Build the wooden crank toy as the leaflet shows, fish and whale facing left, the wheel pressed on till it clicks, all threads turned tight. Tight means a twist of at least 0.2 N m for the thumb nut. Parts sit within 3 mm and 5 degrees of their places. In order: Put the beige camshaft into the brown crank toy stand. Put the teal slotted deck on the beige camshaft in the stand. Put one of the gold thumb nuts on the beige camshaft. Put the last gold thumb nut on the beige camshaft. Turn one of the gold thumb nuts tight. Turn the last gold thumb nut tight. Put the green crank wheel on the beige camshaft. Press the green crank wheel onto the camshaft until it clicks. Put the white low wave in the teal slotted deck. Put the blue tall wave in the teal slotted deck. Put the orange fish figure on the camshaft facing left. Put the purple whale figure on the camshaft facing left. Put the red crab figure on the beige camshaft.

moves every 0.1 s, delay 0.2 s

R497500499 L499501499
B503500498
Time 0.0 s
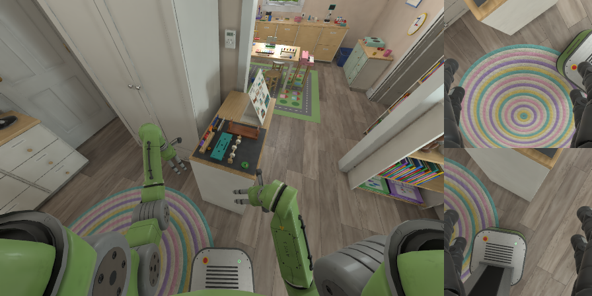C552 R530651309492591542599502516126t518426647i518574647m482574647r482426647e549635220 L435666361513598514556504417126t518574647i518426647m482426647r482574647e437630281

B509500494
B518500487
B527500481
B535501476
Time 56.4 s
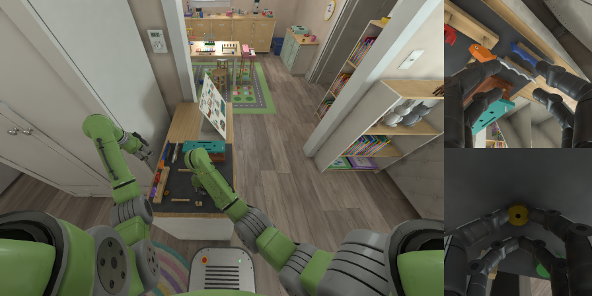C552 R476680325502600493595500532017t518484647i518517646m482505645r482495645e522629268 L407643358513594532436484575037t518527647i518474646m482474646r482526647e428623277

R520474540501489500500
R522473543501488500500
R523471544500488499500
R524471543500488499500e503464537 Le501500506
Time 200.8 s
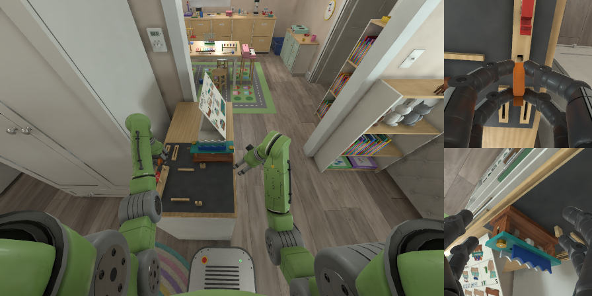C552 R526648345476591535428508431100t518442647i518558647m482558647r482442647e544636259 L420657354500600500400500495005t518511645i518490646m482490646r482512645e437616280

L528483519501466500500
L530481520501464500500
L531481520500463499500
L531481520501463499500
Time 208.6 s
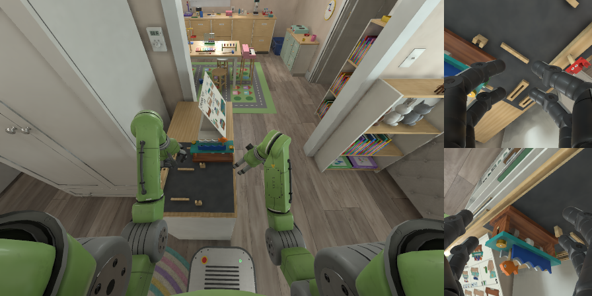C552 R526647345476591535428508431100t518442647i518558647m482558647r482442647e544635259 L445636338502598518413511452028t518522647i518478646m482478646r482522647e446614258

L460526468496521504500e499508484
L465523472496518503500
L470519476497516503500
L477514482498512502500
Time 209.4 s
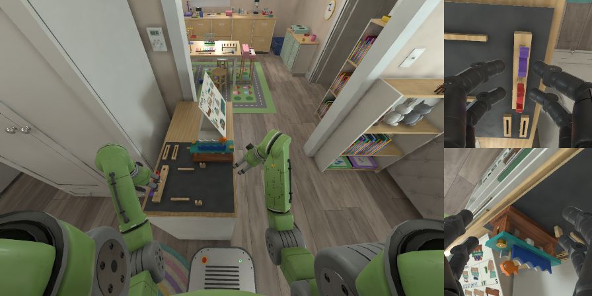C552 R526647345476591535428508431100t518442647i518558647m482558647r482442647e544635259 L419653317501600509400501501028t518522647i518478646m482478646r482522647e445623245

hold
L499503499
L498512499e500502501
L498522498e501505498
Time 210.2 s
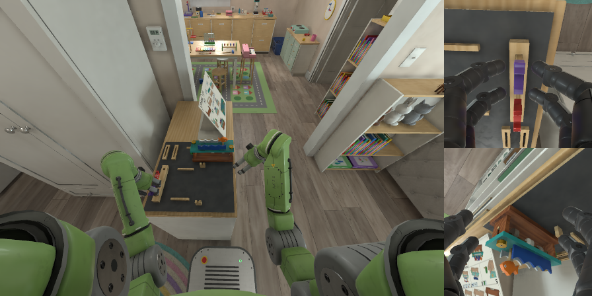C552 R526646345476591535428508431100t518442647i518558647m482558647r482442647e544634259 L418661316500600509400500502028t518522647i518478646m482478646r482522647e446625243

hold
hold
Lt500497500i500502500m500502500r500497500
Lt500495500i500504500m500504500r500495500
Li500504500m500504500r500495500
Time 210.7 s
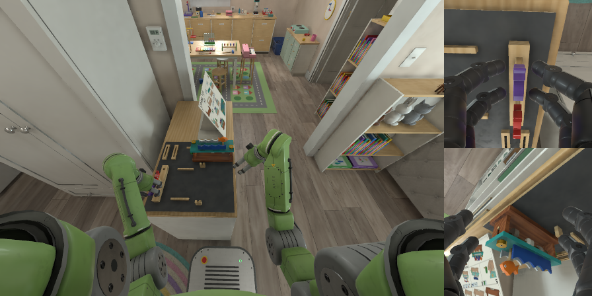C552 R526646345476591535428508431100t518442647i518558647m482558647r482442647e544634259 L418663316500600509400500502028t518522647i518478646m482478646r482521647e446626242

Lt500495500i500504500m500504500r500494500
Lt500495500i500504500m500504500r500494500
Lt500495500i500504500m500504500r500494500
Lt500495500i500504500m500504500r500494500
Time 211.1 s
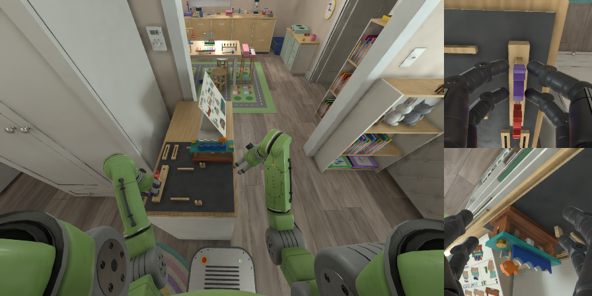C552 R526646345476591535428508431100t518442647i518558647m482558647r482442647e544634259 L418663316500600509400500502017t518516646i518483646m482483646r482515647e446626242

Lt500495500i500504500m500504500r500494500
Lt500498500i500505500m500499500r500499499
Lt500490495i500516493m500516493r500483492
Lt500479488i500531482m500532482r500469480
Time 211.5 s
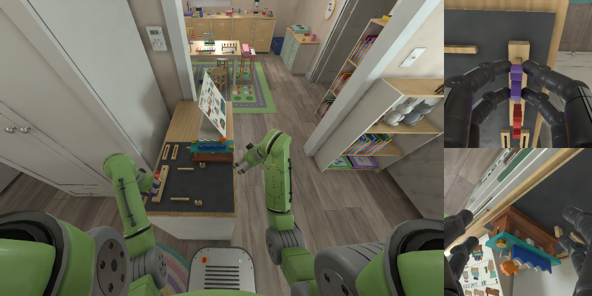C552 R526646345476591535428508431100t518442647i518558647m482558647r482442647e544634259 L418662316500600509400500502009t518511647i518486647m482485647r482511648e446626242

Lt500471481i500540471m500542472r500459470
Lt500472482i500539473m500540473r500460471
L499499499r500461472
L499490499t500473483
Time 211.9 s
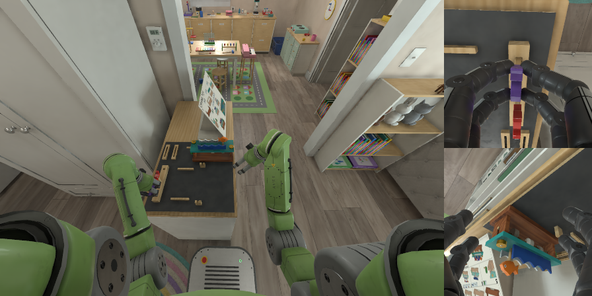C552 R526646345476591535428508431100t518442647i518558647m482558647r482442647e544634259 L418663316500600509400500502005t518509646i518488646m482487646r482509646e446626242

L500482500500501500500
L504481508500507500500
L511484519499514500500
L517486530499521500500e493484530
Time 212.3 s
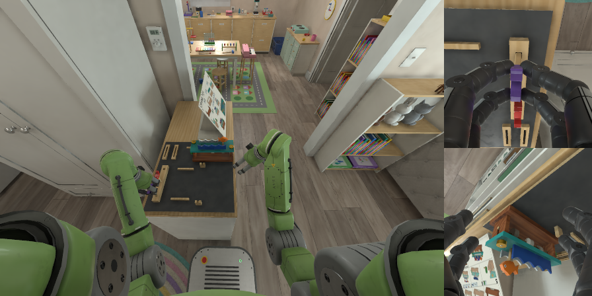C552 R526646345476591535428508431100t518442647i518558647m482558647r482442647e544634259 L418657317500600509400500504005t518509645i518488646m482487646r482509646e446623243

L522486537499526500500
L526485542499529500500
L528483546500532500500
L529482547500533500500
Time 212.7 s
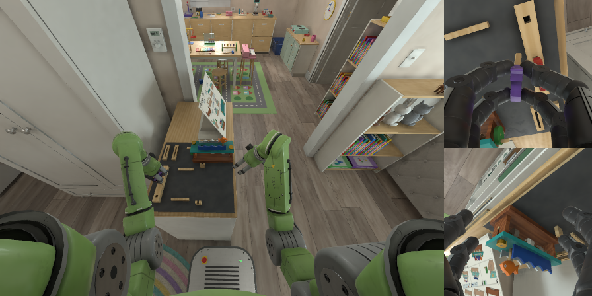C552 R526647345476591535428508431100t518442647i518558647m482558647r482442647e544634259 L427652331502600506407500536005t518509645i518488646m482487646r482509646e443618254

Re502501505 L529482546500533499500e504476551
Re502502506 L529482546501533499500e507470550
L529482547502534499500
L529482546502534498500
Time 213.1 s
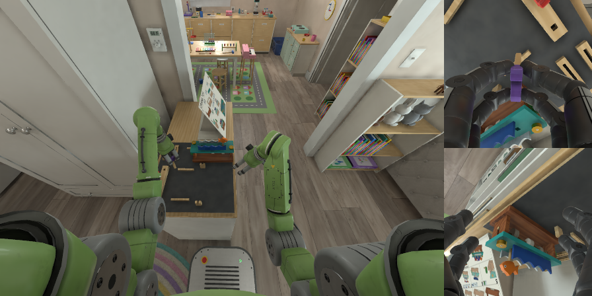C552 R526647345476591535428508431100t518442647i518558647m482558647r482442647e544635258 L440645351505600502435501576005t518509645i518488646m482487646r482509646e443610273

L529482545502532498500
Re502501506 L531483542502530498500e515471548
L535486536502526498500
L542493522503517499500
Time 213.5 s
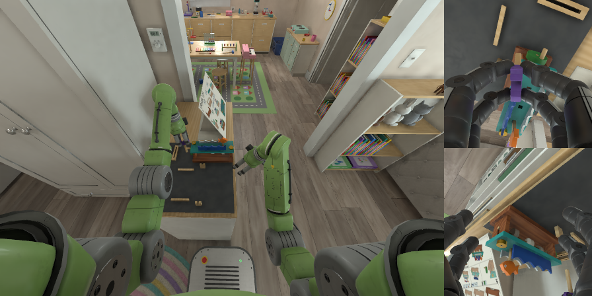C552 R526648344476591535428508431100t518442647i518558647m482558647r482442647e544636258 L453638371507600499479502598005t518509645i518488646m482487645r482509646e446599293

L547500508503508499500
L547503499
L543504497
L532509497
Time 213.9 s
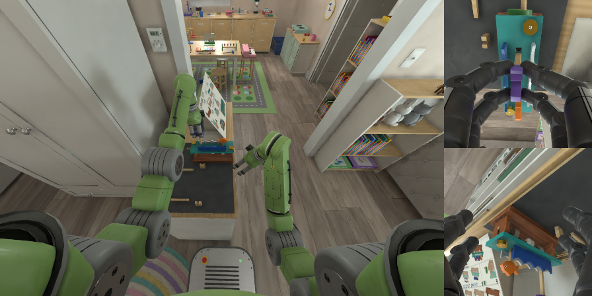C552 R526648344476591535428508431100t518442647i518558647m482558647r482442647e544636258 L472635380509600499500501600005t518509645i518488646m482487645r482509646e454592304

L519511498
L507508498
L501503497
hold
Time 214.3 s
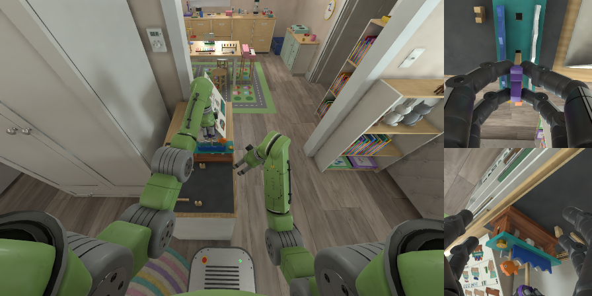C552 R526648344476591535428508431100t518442647i518558647m482558647r482442647e544636258 L485639380509600499500501600005t518509645i518488646m482487645r482509646e461593305

hold
hold
hold
L498502498498499500500
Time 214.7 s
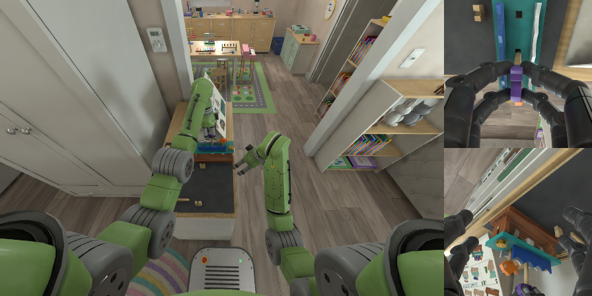C552 R526648344476591535428508431100t518442647i518558647m482558647r482442647e544636258 L485639380509600500500500600005t518509645i518488646m482487645r482509646e461593304

L497504499497498501500
L498504498
L499503497
L498503496
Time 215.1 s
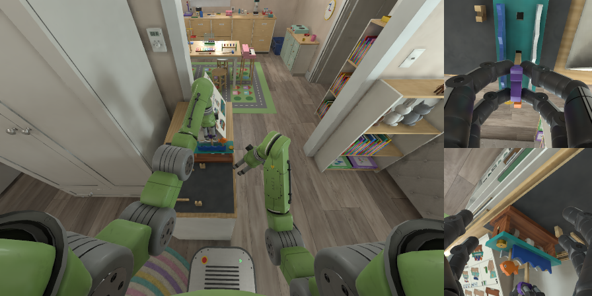C552 R526648344476591535428508431100t518442647i518558647m482558647r482442647e544636258 L485640381508600497498503600005t518509645i518488646m482487645r482509646e461592306

L498504496i500539472r500461473
L498507497
L499508497
L499505497
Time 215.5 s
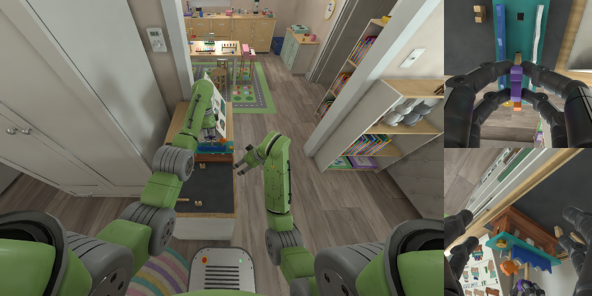C552 R526648344476591535428508431100t518442647i518558647m482558647r482442647e544636258 L485642381508600497498503600005t518509645i518488646m482487645r482509646e461593306

hold
hold
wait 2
L498504497
L498508497
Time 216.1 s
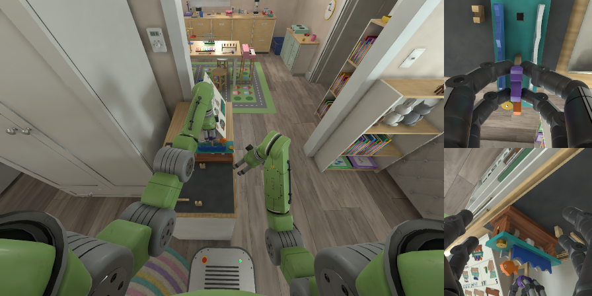C552 R526648344476591535428508431100t518442647i518558647m482558647r482442647e544636258 L485644381508600497498503600005t518509645i518488646m482487645r482509646e462594306

L498509497
L498507497
L499505497
hold
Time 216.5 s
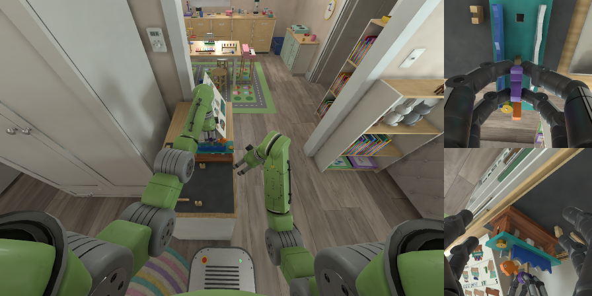C552 R526648344476591535428508431100t518442647i518558647m482558647r482442647e544636258 L485646381508600497498503600005t518509645i518488646m482487645r482509646e461596305

L499500496
hold
hold
Lt500479488i500531481m500531482r500469482
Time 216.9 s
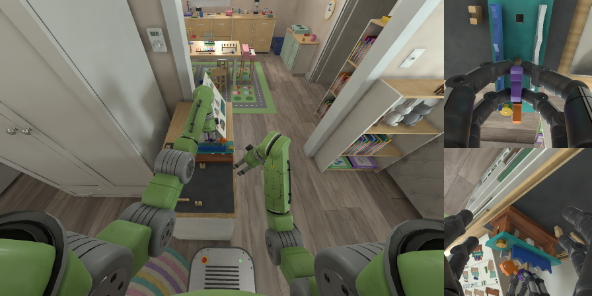C552 R526648344476591535428508431100t518442647i518558647m482558647r482442647e544636258 L485647381508600497498503600005t518509645i518488645m482488645r482509646e461597305

Lt500493496i500512495m500512495r500489495
Lt500501500i500500501m500500501r500501500
Lt500501500i500499500m500499500
Lt500501500i500498500m500498500r500501500
Lt500501499i500498499m500498499r500501499
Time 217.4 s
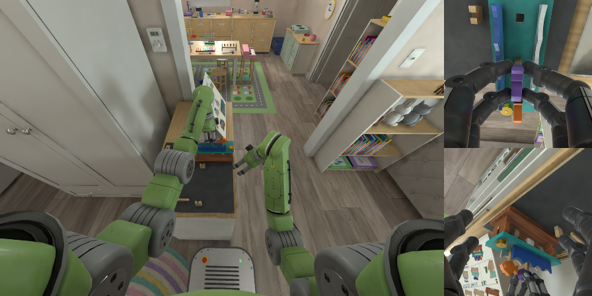C552 R526648344476591535428508431100t518442647i518558647m482558647r482442647e544636258 L485647381508600497498503600008t518512646i518487646m482486646r482511647e461597305

Lt500506500i500495500m500495500r500507500
Lt500510500i500491500m500491500r500511500
Lt500508501i500493501m500493501
Li500497500m500497500r500505500
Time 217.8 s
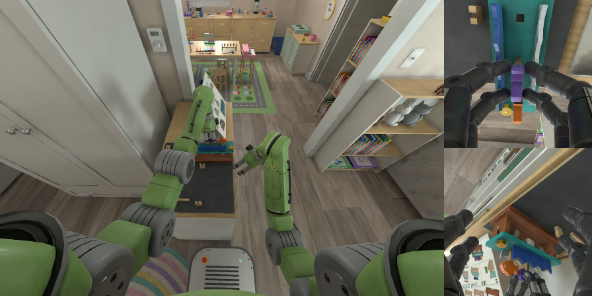C552 R526648344476591535428508431100t518442647i518558647m482558647r482442647e544636258 L485648381508600497498503600016t518515646i518483646m482482646r482515646e461597305

hold
Lm500501500
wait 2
L498499497
hold
L499497497
L499492497
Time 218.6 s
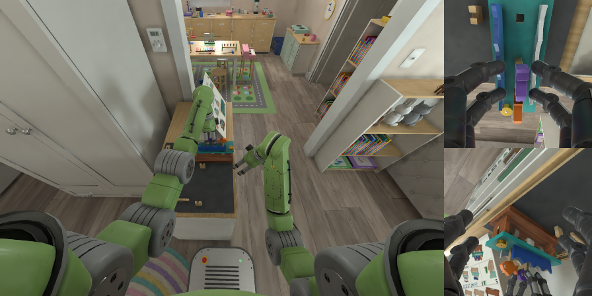C552 R526648344476591535428508431100t518442647i518558647m482558647r482442647e544636258 L485647381508600497498503600027t518522646i518478646m482478646r482522646e461597305

L498485496
L492476493499496500500
L486470488499491500500
L476467481499485501500
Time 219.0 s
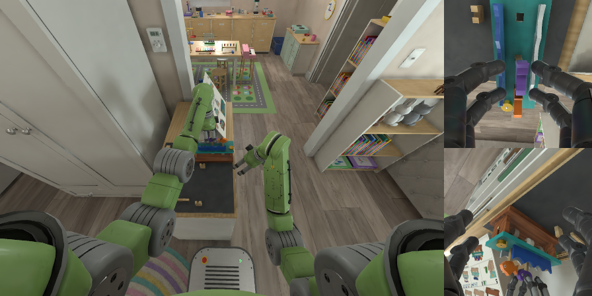C552 R526648344476591535428508431100t518442647i518558647m482558647r482442647e544636258 L485644380508600497499503600027t518522646i518478646m482478646r482522646e461595305

L466469475498480502500
L458476470498474502500
L454487467498471502500
L453504466497470502500e485507479
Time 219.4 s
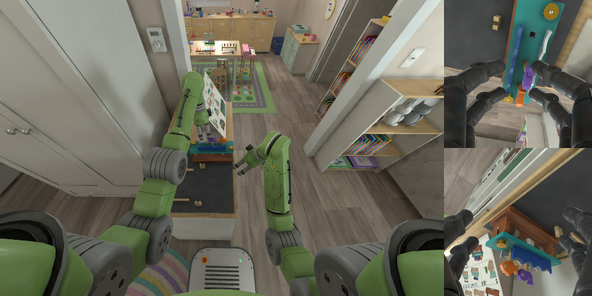C552 R526648344476591535428508431100t518442647i518558647m482558647r482442647e544636258 L476630374507600498478503597027t518522646i518479646m482478646r482522646e457588299

Re502499505 L454518467497470502500e486522481
L455526468497471502500e488525480
Re502499506 L455528468498471503500e489524479
L455529467498471503500
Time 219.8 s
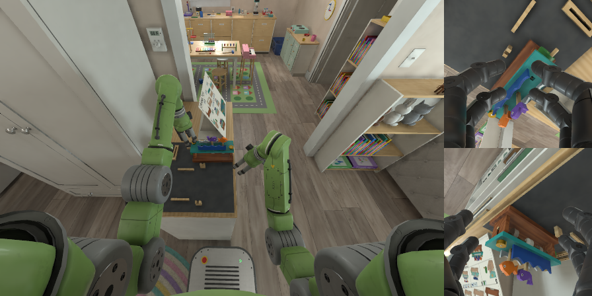C552 R526647345476591535428508431100t518442647i518558647m482558647r482442647e544635259 L457629361505600500438504578027t518522646i518479646m482478646r482522646e449590286

L455528467498472502500
L456528468499472502500
L458522471501473502500
L463520474500476502500
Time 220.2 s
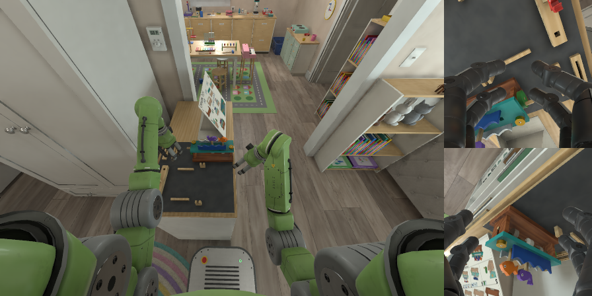C552 R526646345476591535428508431100t518442647i518558647m482558647r482442647e544634259 L438641348503600498411503546027t518522646i518479646m482478646r482522646e443600273

L469518478500480502500
L477515483500485501500
L484514487499490501500
L491509492499495501500
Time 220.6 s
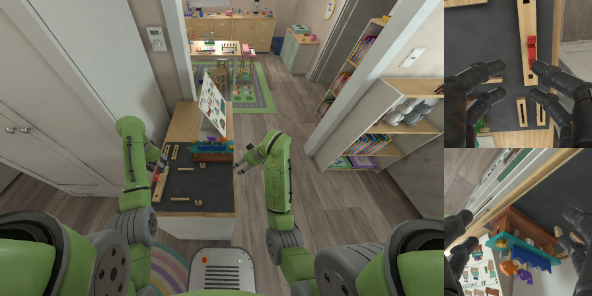C552 R526646345476591535428508431100t518442647i518558647m482558647r482442647e544634259 L422649338500600501401500511027t518522646i518479646m482478646r482522646e441606264

hold
hold
hold
hold
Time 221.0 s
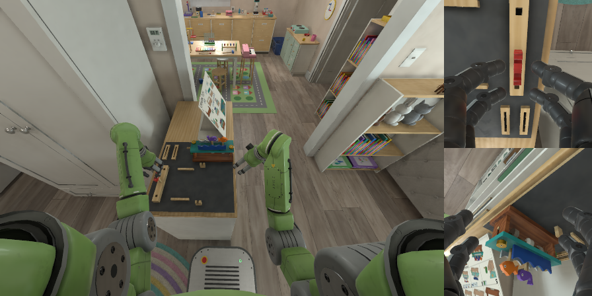C552 R526646345476591535428508431100t518442647i518558647m482558647r482442647e544634259 L418652335500600500400500502027t518522646i518479646m482478646r482522646e440608261

hold
L499502498
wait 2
L499501498
hold
L499503498
Re502499506 L499512498e500510506
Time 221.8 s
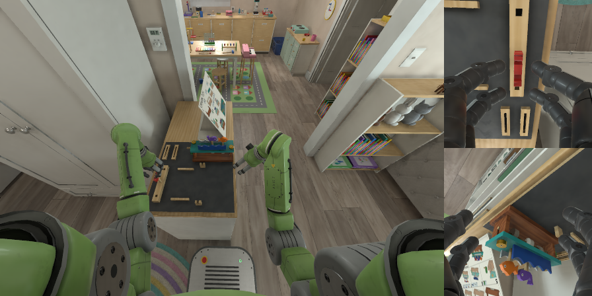C552 R526646345476591535428508431100t518442647i518558647m482558647r482442647e544634259 L418653334499600500400499502027t518522646i518479646m482478646r482522646e440608261

Re502498505 L499522499500500499500e500518506
L499525499
L499521499
L499513498
